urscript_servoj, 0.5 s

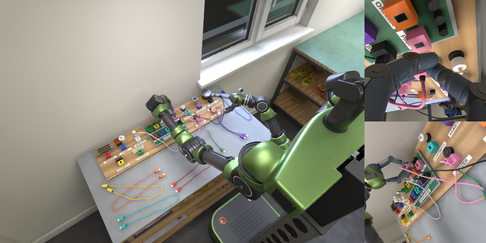R joints -7 -3 136 40 -49 143, 562 -70 1025, 69 37 -62, -44 -46 -77, 126, tips 0 -75 145, 12 74 146, -12 74 146. L joints 4 47 55 43 -73 155, 762 136 892, -12 -43 -89, 88 -46 10, 0, tips 0 8 144, 12 5 141, -12 -16 147. Torso joints 537. Base. Camera -47 587 1995, 51 -33 -79, -56 -83 -2
servoj([-0.1169, -0.0464, 2.3712, 0.6963, -0.8604, 2.4969]) # right
rq_move(0) # right
set_thumb([0.000, -0.075, 0.145]) # right
set_index([0.012, 0.074, 0.146]) # right
set_middle([-0.012, 0.074, 0.146]) # right
servoj([0.0675, 0.8250, 0.9556, 0.7553, -1.2678, 2.7030]) # left
rq_move(255) # left
set_thumb([0.000, 0.008, 0.144]) # left
set_index([0.012, 0.005, 0.141]) # left
set_middle([-0.012, -0.016, 0.147]) # left
set_torso([0.537])
set_base([0.000, 0.000, 0.0000])

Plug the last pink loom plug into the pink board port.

set_middle([-0.012, 0.074, 0.147]) # right
servoj([0.0666, 0.8140, 0.9721, 0.7468, -1.2595, 2.7077]) # left
set_thumb([0.000, -0.002, 0.141]) # left
set_index([0.012, 0.006, 0.141]) # left
set_middle([-0.012, 0.007, 0.136]) # left
set_base([0.000, 0.000, 0.0003])
